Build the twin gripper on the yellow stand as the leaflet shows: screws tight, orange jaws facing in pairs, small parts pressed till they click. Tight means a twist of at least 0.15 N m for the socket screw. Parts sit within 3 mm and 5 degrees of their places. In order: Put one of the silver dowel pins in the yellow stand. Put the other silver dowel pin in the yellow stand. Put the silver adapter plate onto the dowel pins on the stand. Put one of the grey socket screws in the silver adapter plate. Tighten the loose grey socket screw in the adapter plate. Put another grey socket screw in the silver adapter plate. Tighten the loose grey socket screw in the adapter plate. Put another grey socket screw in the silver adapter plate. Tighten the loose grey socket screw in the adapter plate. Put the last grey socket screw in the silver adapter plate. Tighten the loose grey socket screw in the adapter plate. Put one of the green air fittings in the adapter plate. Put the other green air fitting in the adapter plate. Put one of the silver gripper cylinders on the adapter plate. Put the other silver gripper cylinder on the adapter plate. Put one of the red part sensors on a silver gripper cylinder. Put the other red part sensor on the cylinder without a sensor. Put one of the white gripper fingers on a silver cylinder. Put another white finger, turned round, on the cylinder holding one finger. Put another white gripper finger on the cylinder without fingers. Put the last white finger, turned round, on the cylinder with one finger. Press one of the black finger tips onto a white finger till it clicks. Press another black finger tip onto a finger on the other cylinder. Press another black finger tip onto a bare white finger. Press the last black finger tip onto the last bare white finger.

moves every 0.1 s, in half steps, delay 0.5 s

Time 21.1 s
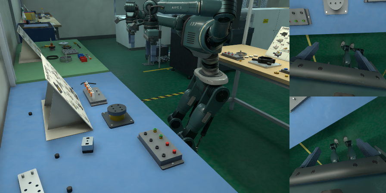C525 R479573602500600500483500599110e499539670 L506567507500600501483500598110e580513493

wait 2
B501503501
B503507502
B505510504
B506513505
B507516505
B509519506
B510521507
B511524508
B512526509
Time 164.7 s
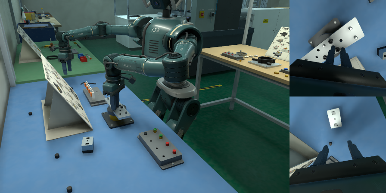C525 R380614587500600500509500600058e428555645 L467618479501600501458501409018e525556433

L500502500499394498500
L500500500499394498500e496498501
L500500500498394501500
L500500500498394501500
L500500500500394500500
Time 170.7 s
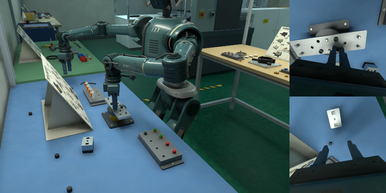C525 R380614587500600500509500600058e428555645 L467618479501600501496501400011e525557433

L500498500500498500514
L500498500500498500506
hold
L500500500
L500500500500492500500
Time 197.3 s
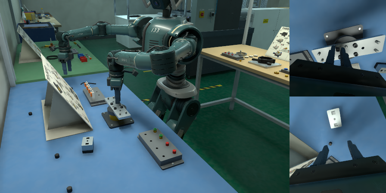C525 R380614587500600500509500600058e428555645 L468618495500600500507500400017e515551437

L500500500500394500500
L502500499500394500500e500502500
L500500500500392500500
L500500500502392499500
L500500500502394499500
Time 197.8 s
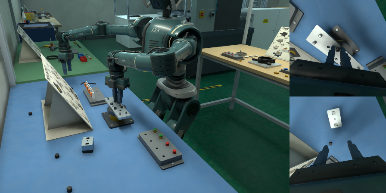C525 R380613587500600500509500600058e428555645 L468618495500600501588500453017e515553436

L500500500500394500500e498498501
L500500500500394500500
L500500500500392500500
L500500500502394499500
L500500500502394499500e502504499
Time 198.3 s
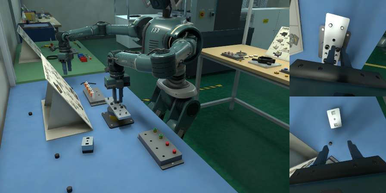C525 R380614587500600500509500600058e428555645 L468619495500600501591500541017e516554436

L500500500500392500500
L500500500500392500500
L500500500500394500500e500504500
L500500500500394500500
L500500500500394500500
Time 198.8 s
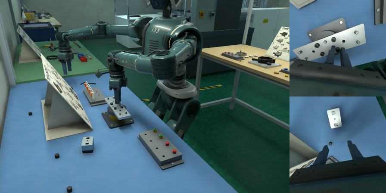C525 R380614587500600500509500600058e428555645 L468618495500600501515499599017e516555436

L500502500502394499500e502504499
L500500500500418500500
L500500500500462500500
hold
hold
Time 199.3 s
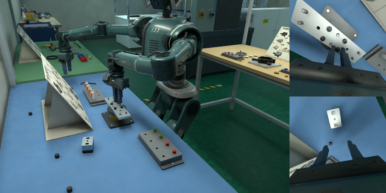C525 R380614587500600500509500600058e428555645 L468618495500600500418500557017e516556436

L500500500500500500483
hold
hold
hold
L500500500500524500500
L500500500500568500500
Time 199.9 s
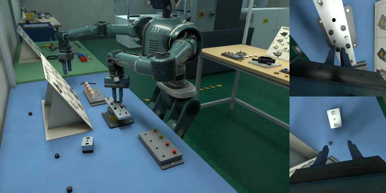C525 R380614587500600500509500600058e428555645 L468619495500600501401500513017e516557436

L500498500500598500500e498490501
L500498500500606500500
L500498500500606500500
L500498500500606500500
L500498500500608500500e498490501
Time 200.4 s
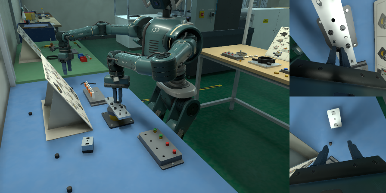C525 R380614587500600500509500600058e428555645 L468619495500600501402500519012e516557436

L500498500500606500500
L500498500500606500500
L500498500500606500500
L500498500500608500500
L500498500500606500500e498490501
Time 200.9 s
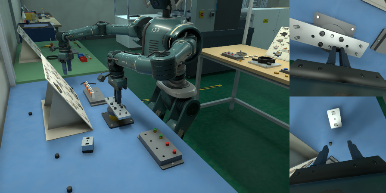C525 R380614587500600500509500600058e428555645 L468619495500600501460500592012e516556436

L500498500500608500500
L500498500500606500500
L500498500500606500500
L500498500500606500500e498492501
L500498500500606500500
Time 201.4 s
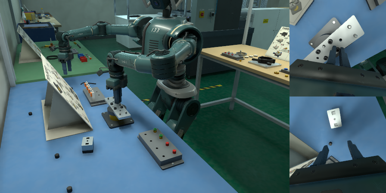C525 R380614587500600500509500600058e428555645 L468619494501600500547499588012e515555436

L500498500500608500500
L500498500500608500500
L500498500500606500500e499492498
L500498500500606500500
L500498500500606500500
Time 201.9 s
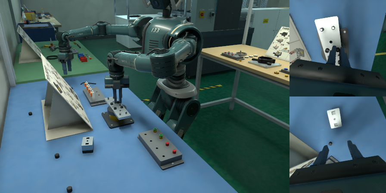C525 R380614587500600500509500600058e428555645 L468619494501600500600499507012e515553437

L500498500500606500500
L500498500500608500500e502490499
L500498500500606500500
L500496500500606500500
L500496500500582500500
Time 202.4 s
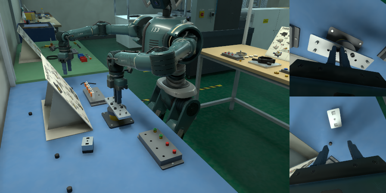C525 R380613587500600500509500600058e428555645 L468619494501600500550500413012e515552437

L500496500501540502500
hold
L500496500500500500500
hold
L500496500500500500514
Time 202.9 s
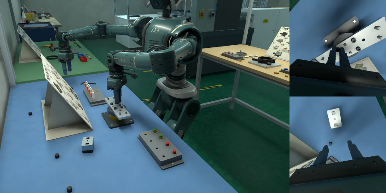C525 R380614587500600500509500600058e428555645 L468619494501600500463501407012e515551437

L500496500500500500505
hold
hold
L500502500500476500500
L500502500500432500500e500500500
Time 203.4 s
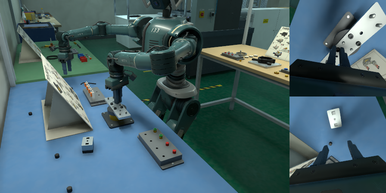C525 R380614587500600500509500600058e428555645 L468619495500600501439501421012e515551437

L500502500500404500500
L500500500500396500500
L500500500500392500500e498502501
L502500499500392500500
L500500500500394500500
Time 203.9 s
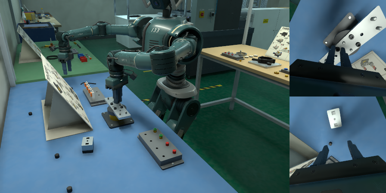C525 R380614587500600500509500600058e428555645 L468618494500600501451501413017e515551437

L500500500502394499500e501502498
L500500500500392500500
L500500500500392500500
L501500502500392500500e498504501
L500500500500394500500
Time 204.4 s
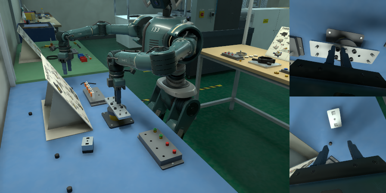C525 R380614587500600500509500600058e428555645 L468619494500600500546500411017e515552437

L500500500500394500500
L502500499502394499500e502500499
L500500500502392499500
L500500500500394500500
L500500500500394500500
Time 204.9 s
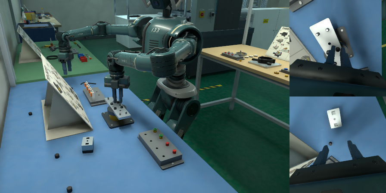C525 R380614587500600500509500600058e428555645 L468619495500600500600500492017e515553437

L500500500500394500500e500502500
L500500500500392500500
L500500500500394500500
L500500500500394500500e500504500
L500500500500394500500
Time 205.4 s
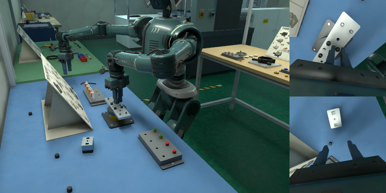C525 R380614587500600500509500600058e428555645 L468619494500600500568500573017e516554436

L500500500500394500500
L500500500500392500500e500502500
L500500500500394500500
L500500500501394502500
L500500500501418502500
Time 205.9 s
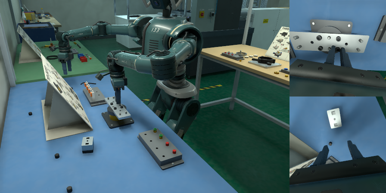C525 R380614587500600500509500600058e428555645 L468619494500600500465500594017e516555436

L500500500500460500500
hold
hold
L500500500502500499483
hold
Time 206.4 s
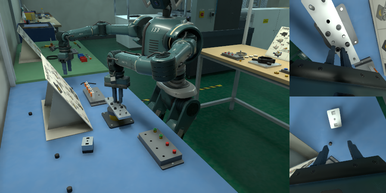C525 R380614587500600500509500600058e428555645 L468619495500600500405500531017e516557436

L500500500500500500500
hold
L500500500500524500500e498494501
L500500500500566500500
L500500500500598500500
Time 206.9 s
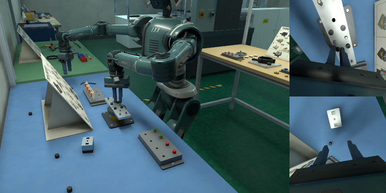C525 R380614587500600500509500600058e428555645 L468619495500600501401500513013e516557436

L500500500500606500500e498492501
L500500500500606500500
L500500500500606500500
L500500500500608500500e498492501
L500500500500606500500
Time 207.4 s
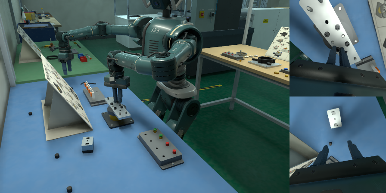C525 R380614587500600500509500600058e428555645 L468619495500600501410500544012e516557436

L500500500500606500500
L500500500500608500500
L500500500500608500500e498490501
L500500500500606500500
L500500500500606500500
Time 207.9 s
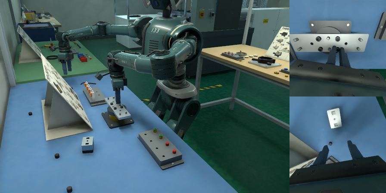C525 R380614587500600500509500600058e428555645 L468619495501600501480500598012e516555436

L500498500500608500500
L500498500500608500500
L500498500500606500500e498492501
L500498500500606500500
L500498500500608500500
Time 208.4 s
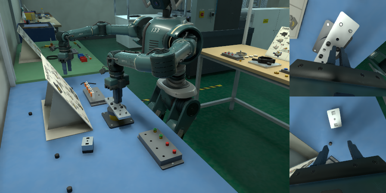C525 R380614587500600500509500600058e428555645 L468619494501600500578499562012e515554437

L500498500500606500500
L500498500500606500500e499494498
L500498500500606500500
L500498500500608500500
L500498500500606500500e502492499
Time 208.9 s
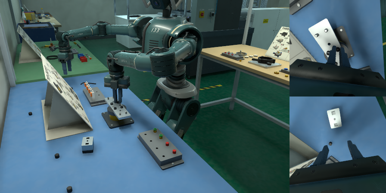C525 R380614587500600500509500600058e428555645 L468619494501600500594500466012e515553437

L500498500500606500500
L500498500500608500500
L500498500500608500500
L500498500500582500500e500494500
L500498500500540500500
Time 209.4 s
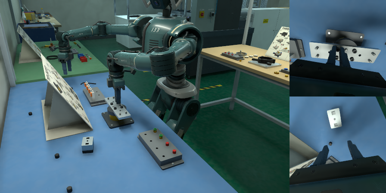C525 R380614587500600500509500600058e428555645 L468619494501600500523500403012e515552437

hold
hold
L500498500500498500515
L500498500500500500505
L500498500500500500500
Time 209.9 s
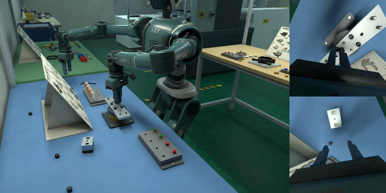C525 R380614587500600500509500600058e428555645 L468619494501600500440501420012e515551437

hold
L500500500500492500500
L500500500500456500500
L500500500500416500500
L500500500500396500500e500500500
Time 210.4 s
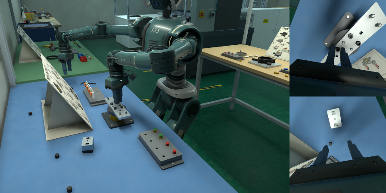C525 R380614587500600500509500600058e428555645 L468619495500600500439500421017e515551437

L502502499500394500500
L500502500500392500500
L500500500500394500500
L500500500500394500500e502498499
L500500500500394500500
